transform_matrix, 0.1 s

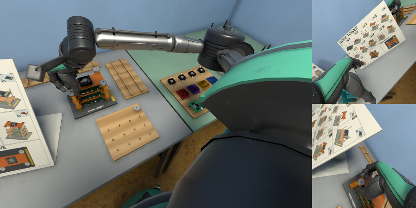R 506 -125 125, 1 -1 -100, 95 30 1, 28, tips 14 25 124, 24 67 125, 6 68 125, -9 40 61, -22 40 54. L 383 371 214, 0 0 -100, -88 48 0, 96, tips 15 12 123, 21 -106 124, 4 -106 125, -13 -107 122, -28 -104 102. Base. Head -46 46. Camera 112 -58 483, 38 -50 -78, -71 -70 9
right matrix: -0.301 0.954 0.014 0.506 0.954 0.301 -0.009 -0.125 -0.012 0.010 -1.000 0.125; gripper: 0.028; thumb: 0.014 0.025 0.124; index: 0.024 0.067 0.125; middle: 0.006 0.068 0.125; ring: -0.009 0.040 0.061; little: -0.022 0.040 0.054
left matrix: -0.476 -0.880 -0.002 0.383 -0.880 0.476 0.001 0.371 0.000 0.003 -1.000 0.214; gripper: 0.096; thumb: 0.015 0.012 0.123; index: 0.021 -0.106 0.124; middle: 0.004 -0.106 0.125; ring: -0.013 -0.107 0.122; little: -0.028 -0.104 0.102
base: 0.000 0.000 0.000
head: -0.799 0.804

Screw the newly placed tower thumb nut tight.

right matrix: -0.631 0.776 0.014 0.507 0.776 0.631 0.009 -0.125 -0.002 0.017 -1.000 0.122; index: 0.023 0.069 0.126; middle: 0.006 0.069 0.125; ring: -0.009 0.040 0.063; little: -0.021 0.040 0.059
left matrix: -0.476 -0.880 -0.003 0.383 -0.880 0.476 0.001 0.372 0.001 0.003 -1.000 0.213
